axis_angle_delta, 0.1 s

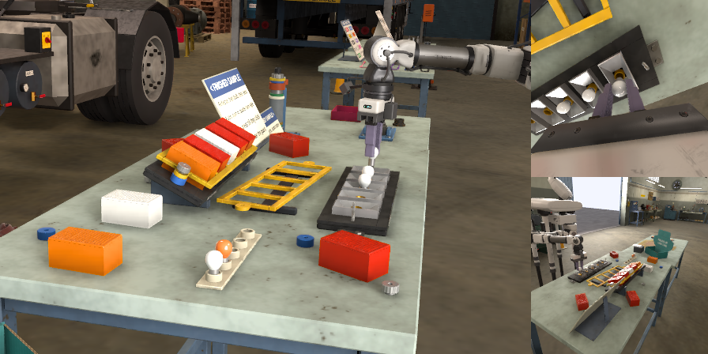R 596 -257 78, 0 0 -100, -27 -96 0, 24. Base. Camera 491 1375 427, 20 -95 -25, -97 -22 4

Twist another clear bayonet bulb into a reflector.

position: 0.1 0.0 -0.5; rotation: -0.76 0.34 0.55 0.4; gripper: 1.8
base: 0.0 0.0 0.0
